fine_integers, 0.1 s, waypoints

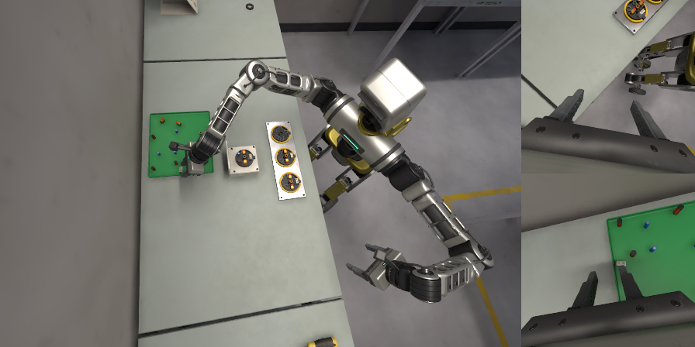R 647 -318 83, 45 -24 -86, -48 -88 -1, 39. L 379 306 177, 0 -42 -91, -100 -1 0, 84. Base. Camera 700 60 953, -29 -21 -93, -77 63 10
64703,-31846,8334,28230,-7252,7818,3885,37890,30590,17685,19884,-19776,4371,8387,0,0,0

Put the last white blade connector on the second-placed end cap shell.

64705,-33514,7217,27298,-8922,7751,3885,37892,30589,17721,19734,-19858,4294,8387,15,-6,1
